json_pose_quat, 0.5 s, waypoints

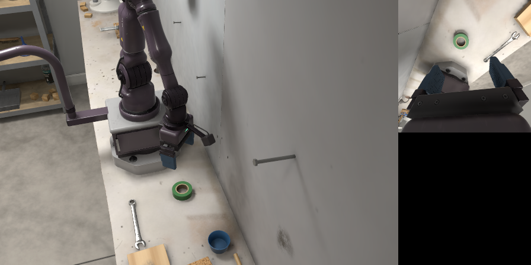R 241 68 195, 0 0 -100, 75 -66 0, 94. Camera 972 -75 909, -73 20 -66, 27 96 -1
{"arm": {"position": [0.241, 0.068, 0.195], "rotation": [0.002, -0.910, -0.414, 0.001], "gripper": 0.094}}

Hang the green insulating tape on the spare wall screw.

{"arm": {"position": [0.216, 0.080, 0.050], "rotation": [0.001, -0.819, -0.574, 0.000]}}
